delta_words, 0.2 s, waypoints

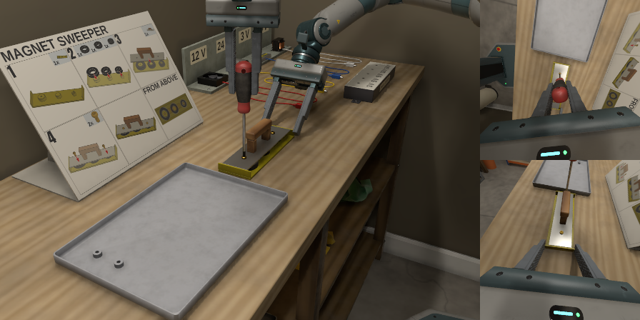R 96 451 1003, -35 71 -61, -87 0 49, 75. L 6 295 841, 0 100 0, -99 0 16, 32. Camera 473, 0 48 88, 100 0 0

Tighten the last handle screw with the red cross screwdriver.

R near 1 tipaway 0 close 10 L down 2 cw 33 close 32
